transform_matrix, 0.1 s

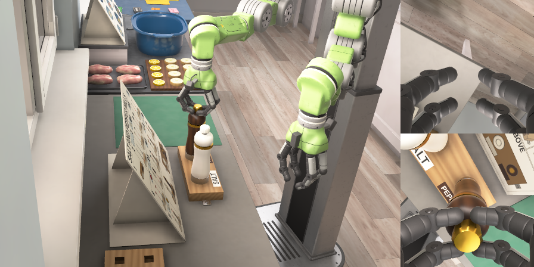R 470 80 189, 0 0 -100, 74 -67 0, 5, tips 18 -10 131, 18 11 131, -18 11 131, -18 -10 131. L 384 502 229, 0 0 -100, -26 97 0, 21, tips 18 18 147, 18 -18 147, -18 -18 146, -18 18 147. Base. Camera 994 1253 887, -36 -78 -51, -92 37 8
right matrix: 0.671 0.741 0.000 0.470 0.741 -0.671 -0.002 0.080 -0.002 0.001 -1.000 0.189; gripper: 0.005; thumb: 0.018 -0.010 0.131; index: 0.018 0.011 0.131; middle: -0.018 0.011 0.131; ring: -0.018 -0.010 0.131
left matrix: -0.965 -0.262 -0.005 0.384 -0.262 0.965 0.001 0.502 0.005 0.002 -1.000 0.229; gripper: 0.021; thumb: 0.018 0.018 0.147; index: 0.018 -0.018 0.147; middle: -0.018 -0.018 0.146; ring: -0.018 0.018 0.147
base: 0.000 0.000 0.000

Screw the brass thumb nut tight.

right matrix: 0.672 0.740 0.000 0.470 0.740 -0.672 -0.002 0.080 -0.002 0.001 -1.000 0.189; gripper: 0.000; thumb: 0.018 -0.009 0.131; index: 0.018 0.006 0.131; middle: -0.018 0.006 0.131; ring: -0.018 -0.005 0.131
left index: 0.018 -0.019 0.146; middle: -0.018 -0.017 0.146
